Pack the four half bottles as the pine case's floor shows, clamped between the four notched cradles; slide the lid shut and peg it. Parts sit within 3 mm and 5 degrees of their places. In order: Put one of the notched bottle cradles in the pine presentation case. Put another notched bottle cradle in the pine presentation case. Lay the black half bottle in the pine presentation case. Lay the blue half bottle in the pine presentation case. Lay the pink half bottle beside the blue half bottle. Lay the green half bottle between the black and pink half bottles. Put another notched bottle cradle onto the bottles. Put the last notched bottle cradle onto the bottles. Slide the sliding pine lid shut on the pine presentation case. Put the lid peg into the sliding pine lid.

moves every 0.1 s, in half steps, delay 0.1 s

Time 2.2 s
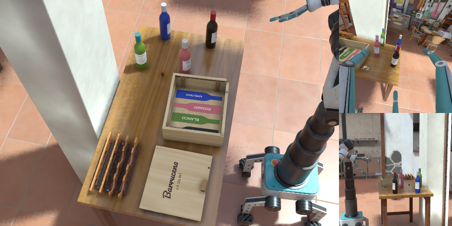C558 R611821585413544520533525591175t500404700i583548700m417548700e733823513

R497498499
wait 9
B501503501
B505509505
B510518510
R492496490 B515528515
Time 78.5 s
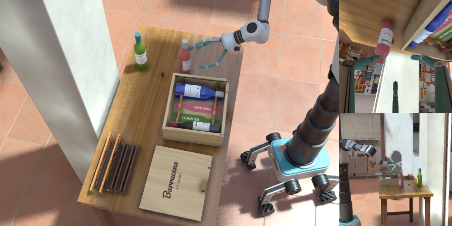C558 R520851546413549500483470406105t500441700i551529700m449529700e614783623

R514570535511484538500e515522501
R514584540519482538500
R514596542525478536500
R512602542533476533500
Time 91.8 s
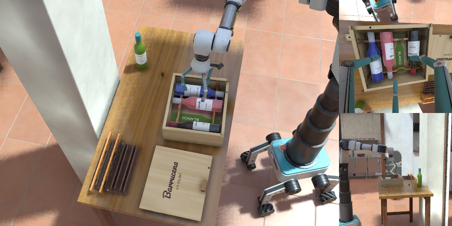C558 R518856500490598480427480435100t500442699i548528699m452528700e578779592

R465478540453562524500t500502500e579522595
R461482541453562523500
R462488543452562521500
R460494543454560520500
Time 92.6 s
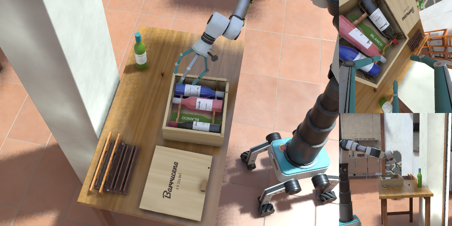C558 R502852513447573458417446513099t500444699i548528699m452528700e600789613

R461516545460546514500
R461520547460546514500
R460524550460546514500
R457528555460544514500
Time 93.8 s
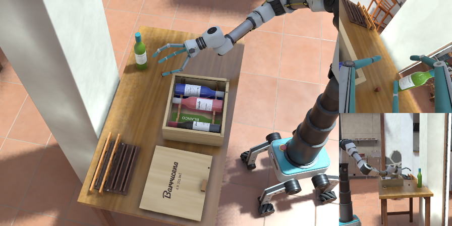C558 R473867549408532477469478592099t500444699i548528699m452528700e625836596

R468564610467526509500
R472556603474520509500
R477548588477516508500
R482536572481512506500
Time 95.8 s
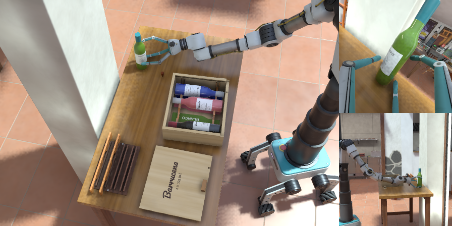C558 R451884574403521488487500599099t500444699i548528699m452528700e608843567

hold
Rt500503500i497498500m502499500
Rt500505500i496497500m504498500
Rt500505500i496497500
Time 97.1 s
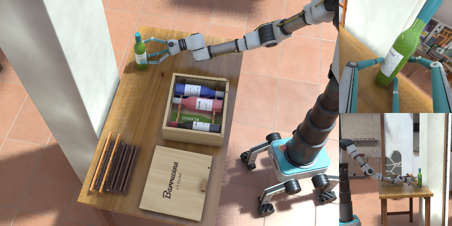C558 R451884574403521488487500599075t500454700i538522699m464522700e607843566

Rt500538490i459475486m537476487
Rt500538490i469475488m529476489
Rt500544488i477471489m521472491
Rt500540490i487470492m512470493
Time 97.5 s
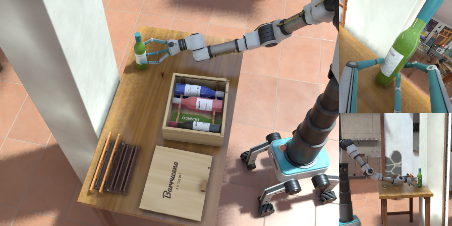C558 R451884574403521488487500599051t500457699i516521696m484520696e607843566

Ri488469492m511469493
Ri489468492m509469493
Ri490468492m508469493
Ri492468492m506469493
Ri493468493m505469494
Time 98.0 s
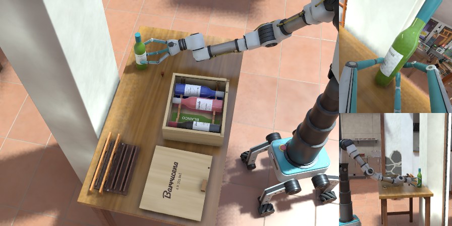C558 R451884574403521488487500599051t500455699i517518697m484518696e607843566

Ri494468493m503468494
Ri496468493m502468494
R504494499i496467493m501468494
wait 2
R504476499
R506458498501498504500
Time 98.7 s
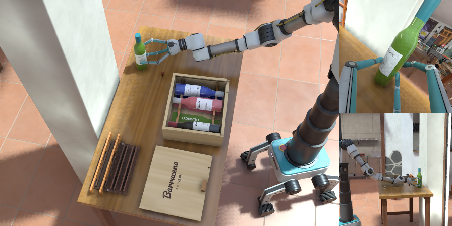C558 R451884574403522488487500599051t500453699i517517697m482517697e608843567

R509436490510492509500
R515422482518482515500i500469494m504471494e515496533
R523420473529470524500e514496533
R530428464539460529500e509492533
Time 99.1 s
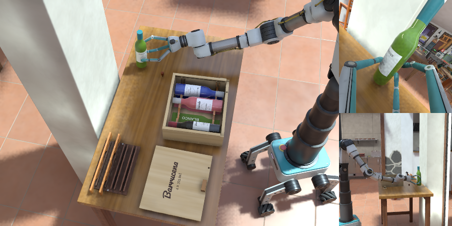C558 R452874572403517482480490598050t500452699i515516697m480515697e611843572

R534434457547454532500e504486537
R539440453552450533500e498478543
R543442447553448532500e494468551
R547444446556446527500e490460558
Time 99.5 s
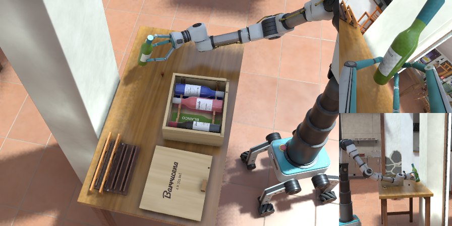C558 R458864563409508460460459582050t500452699i515516697m480514697e613841579

R550444443556446523500i502470494m505472493e489452565
R551446438560446520500e486444570
R554450435560448515500
R556454430561448511500
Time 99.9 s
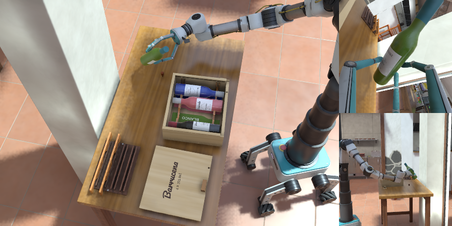C558 R466857552423515438447431549050t500451699i516515697m481514697e612833591

R559458427564450508500
R562460422565450505500
R564466417566452501500
R565470412567452498500
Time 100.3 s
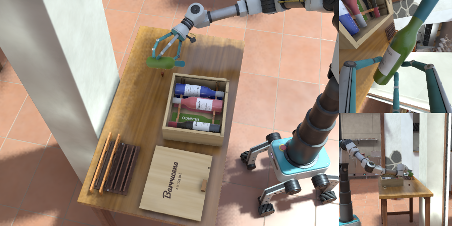C558 R477853539441537428442418506050t500450699i518513697m483513697e609819603

R566476408566454496500
R565480406568456496500t500548489m501473495
R565486399570458495500
R564492396570458495500
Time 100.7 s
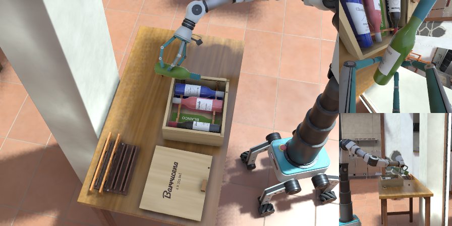C558 R488853523459564435445426461050t500449699i519513697m483513697e600804606

R560496391571458497500
R556500386571460497500
R552504381571460499500
R547510378570460499500
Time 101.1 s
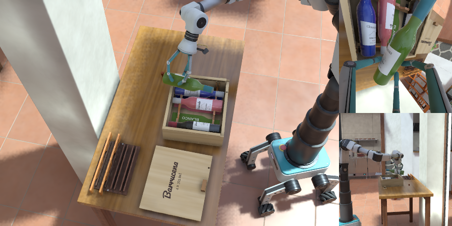C558 R499856507473586458458450424050t500449699i519513697m483513697e586796596

R542512382564460501500i497474494m500473495
R536514388558462501500
R527512406547468503500
R521510427537474502500
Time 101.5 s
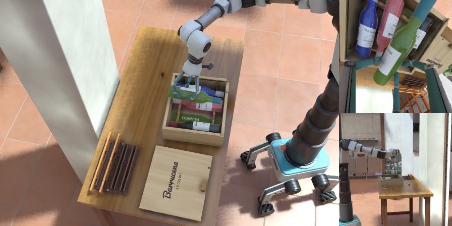C558 R505860490478596483477478405051t500450699i519513698m483514697e572791575

R514504455524484502500
R509498478
Ri496473493m499473495
hold
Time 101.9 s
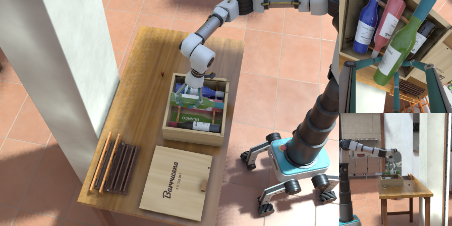C558 R506862485477597492484488402051t500450699i519513698m483514697e569790567

hold
hold
hold
R504494499501500497500
R506494498
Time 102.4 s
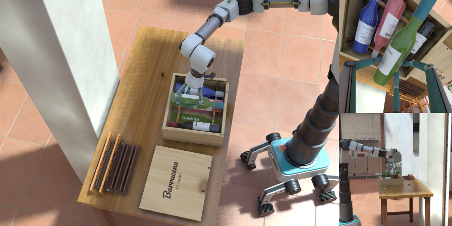C558 R506862485478597492484488402051t500450699i519513698m483514697e569790567

hold
hold
R503494497
hold
hold
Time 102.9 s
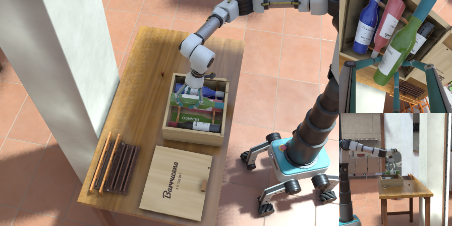C558 R506862485478597492484488402051t500450699i519513698m483514697e569790567

hold
R501500497499500496500
R501510496498500494500
R499524496499500492500
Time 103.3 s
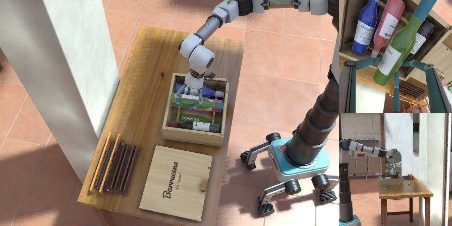C558 R506863485479597491484488402051t500450699i519513698m483514697e569791566

R498534494499500492500
R501546496
R503556497
R504564499
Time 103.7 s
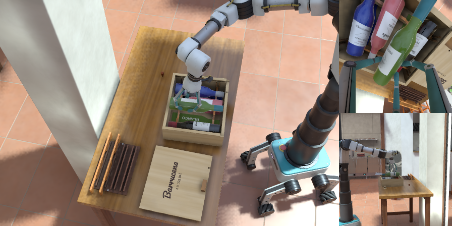C558 R505871484483598490484488402051t500450699i519513698m483514697e569794564

R504564501
R504560499i495473493m499474496
R504552499
R502538499
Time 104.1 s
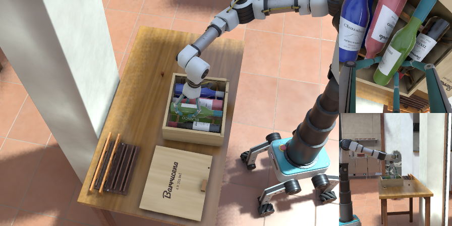C558 R505882484483598490483488402050t500450699i519513698m483514697e571799562

R504528499
R504516499
R504510499
R504506499
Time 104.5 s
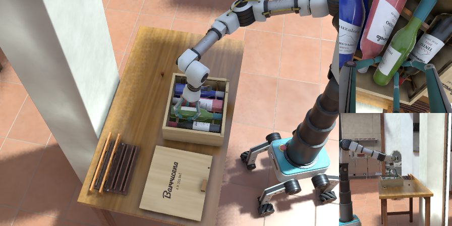C558 R505887484483598490484488402050t500450699i519513698m483514697e571801562

R504504499
hold
hold
hold
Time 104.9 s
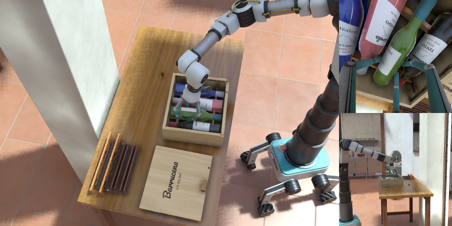C558 R505888484483598490483487402050t500450699i519513698m483513697e571802561

hold
R501498497t500536493i492485495m503486497
Rt500512499i499493499m500494500
Rt500499500i501500500m499500500
Rt500498500i502500500
Rt500499500i502501500m498501500
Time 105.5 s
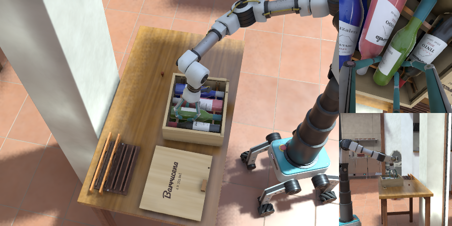C558 R505888484483598490484487402053t500447699i519513698m483514697e571802561

R504498499i503501500m497501500
R504496499i503502500
R504480501
R505460502
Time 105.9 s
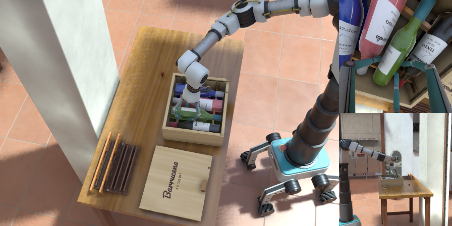C558 R505888484483598491484488402056t500447699i520514697m480515697e571802561

R504434507i503502501
R505418509i503501501m499500501
R503402509t500501500i508503501m491503501
R504396507500500500500t500503501i512505501m486505502
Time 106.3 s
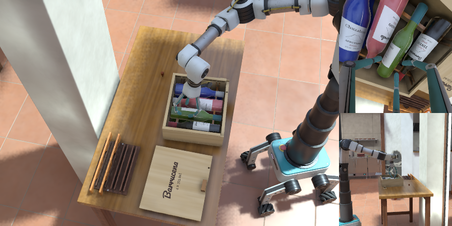C558 R506876485483598490483488402060t500448699i525516699m478516698e570797564

R504398505t500504501
R503412503t500504500i506502500m493503501
R502438499t500504499i503501500m497501500
Rt500504500
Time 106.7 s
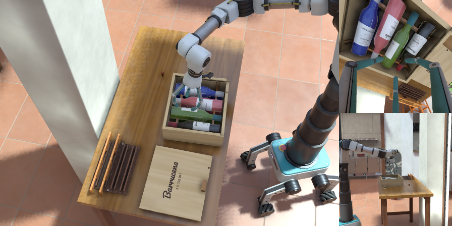C558 R506862486483598490483487402072t500453699i535520699m466521699e569791567

Rt500504500m499500500
R504494499t500505500
hold
Rt500502500
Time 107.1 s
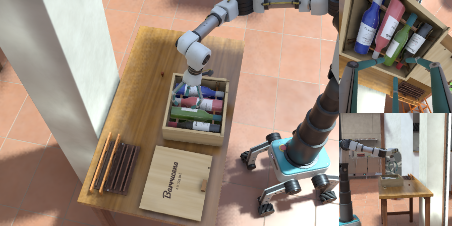C558 R506860486483598490483488402069t500459699i535521699m465521699e569790566

hold
hold
R502498499
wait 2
R502498499 B501501500
B505505500
B511511500
B518516500
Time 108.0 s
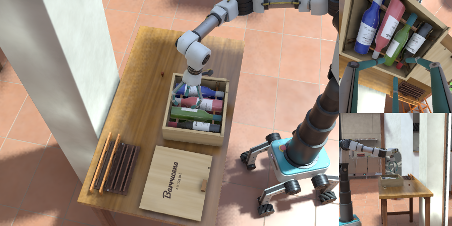C558 R504860486483598490483487402069t500459699i535521699m465521699e567790564

B523521500
B528526500
B533531500
B538535500
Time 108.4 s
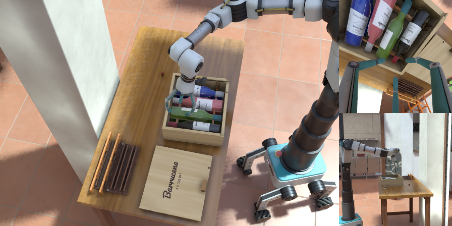C558 R496860473483598490483487402069t500459699i535521699m465521699e557790550

B542538500
B545540500
B547543500
B549545500
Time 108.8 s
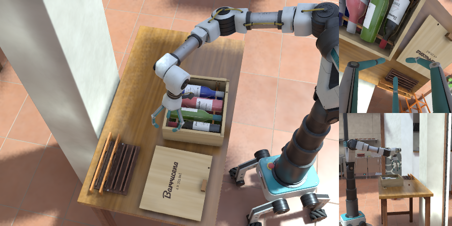C558 R480860452483598491483488402069t500459699i535521699m465521699e541790529

B551546500
B552547501
B551547501
B550547500
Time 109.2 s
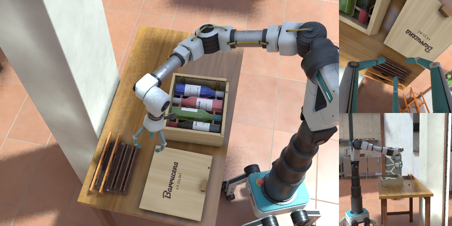C558 R462860428483598490484488402069t500459699i535521699m465521699e523790504

B550545500
B548543500
B545541500
B541538500
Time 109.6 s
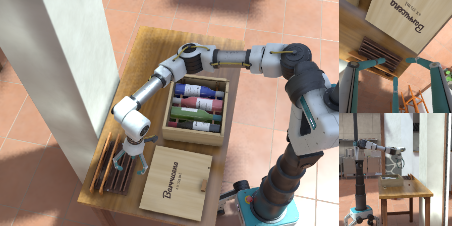C558 R444860404483598491484488402069t500459699i535521699m465521699e506790482

B537534500
B533530500
B528526500
B523521500
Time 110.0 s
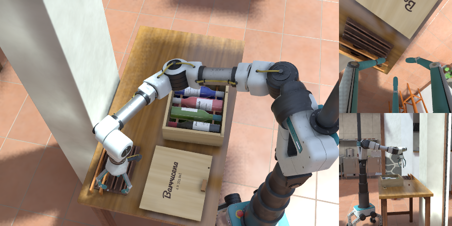C558 R432860387483598491483488402069t500459699i535521699m465521699e494790466

B518516500
B512511500
B506506501
hold
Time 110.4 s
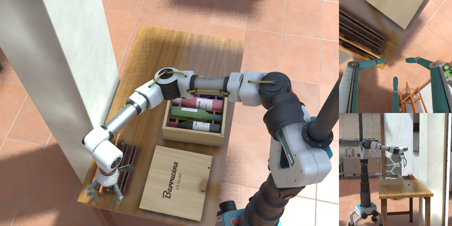C558 R426860379483598491483488402069t500459699i535521699m465521699e490790460

hold
hold
hold
hold
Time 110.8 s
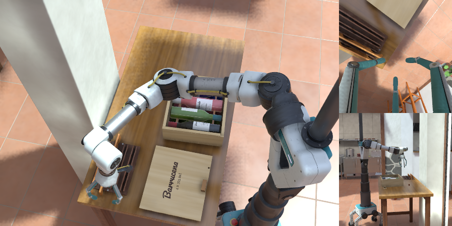C558 R426860379483598490484487402069t500459699i535521699m465521699e489790460

hold
hold
hold
hold
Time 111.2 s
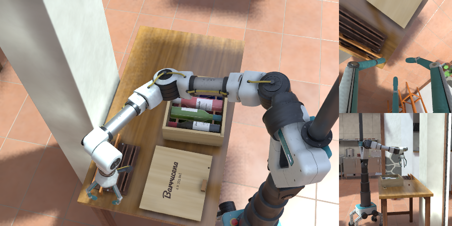C558 R426860379483598490484488402069t500459699i535521699m465521699e489790459

R496506508503488508500
R488516521503476516500t500502500i498499500m502499500
R481522538508460523500t500508500i493496500m507496500
R480520551514446527500t500512500i490494500m510494500
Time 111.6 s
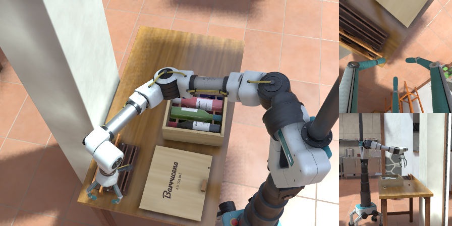C558 R424862381478597490495489401064t500462699i533520699m467519699e491791462

R483510561520436527500t500512500i490494500m510494500
R487502568525432523500t500512500i490494500m510494500
R493494572527430518500t500511500i490494500m510494500
R498490575528430514500t500507499i491494498m509495498
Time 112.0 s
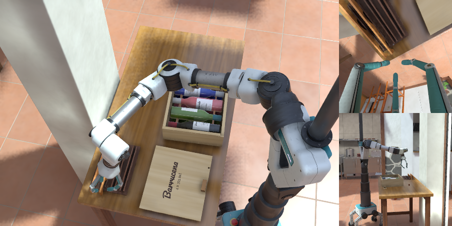C558 R420864392468594491532502405033t500478699i520512699m480512699e494789472

R501490576528430507500t500501500i500499500m501500500
R503496575528432501500t500501500i498499500m502499500
R504504573526434495500t500513496i485492495m515491495
R503512571524438490500t500501501i499500501m500500501
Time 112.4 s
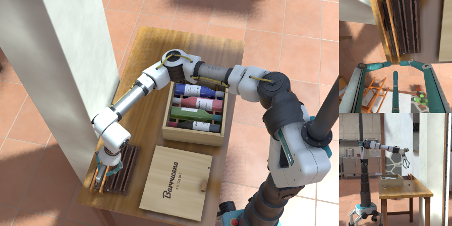C558 R420863405469595493565516426018t500484698i513508698m487508698e497786480

R503520569522442484500t500505499i493496498m507496498
R502530567519444481500t500493502i508505503m491505503
R501538563516448478500t500496501
R501546559513452476500
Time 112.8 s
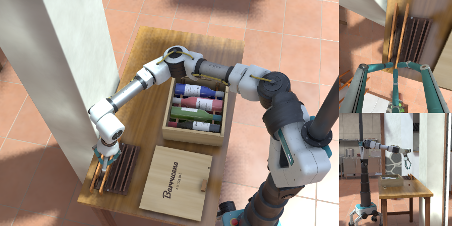C558 R421868416480598496586515452021t500483699i514508699m486508699e498786482

R499550553512458475500
R498552545511464475500
R500546536507472478500
R500538525504478482500
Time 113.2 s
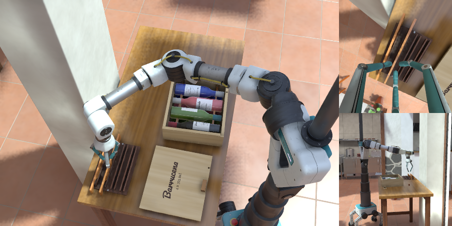C558 R421877425495600499596505472025t500481700i516509699m484510699e497788477

R501522516
R503510508502494495500
R503500501
hold
